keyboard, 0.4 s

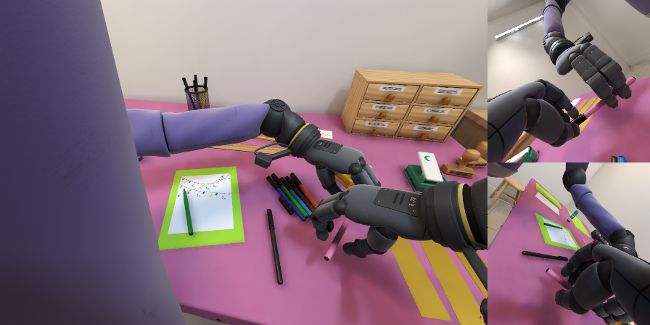R 137 264 167, -12 98 17, -73 -20 65, 21, tips 17 22 105, 26 59 107, 7 59 107. L 182 257 228, 43 83 -37, -62 56 54, 6, tips 16 -28 105, 26 -50 106, 7 -50 106. Camera 1068, 0 60 80, 100 0 0

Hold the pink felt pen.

R> x9 thumb 0 4 0 index 0 -5 0 middle 0 -5 0 L> x6
